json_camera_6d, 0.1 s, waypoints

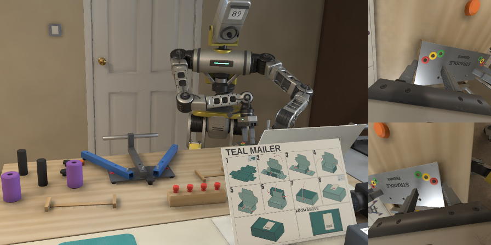R 308 90 1908, 6 100 -1, -34 3 94, 60. L 373 147 1725, -15 80 58, -31 -59 74, 59. Base. Camera 670, 4 -96 -28
{"right": {"position": [0.308, 0.090, 1.908], "rotation": [-0.939, 0.058, -0.340, -0.339, 0.027, 0.941], "gripper": 0.060}, "left": {"position": [0.373, 0.147, 1.725], "rotation": [-0.939, 0.065, -0.337, -0.308, -0.595, 0.743], "gripper": 0.059}, "base": [0.000, 0.000, 0.000]}

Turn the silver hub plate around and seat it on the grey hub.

{"right": {"position": [0.308, 0.097, 1.902], "rotation": [-0.939, 0.058, -0.338, -0.336, 0.040, 0.941], "gripper": 0.058}, "left": {"position": [0.369, 0.153, 1.732], "rotation": [-0.940, 0.066, -0.335, -0.303, -0.612, 0.731], "gripper": 0.057}, "base": [0.000, 0.000, 0.000]}
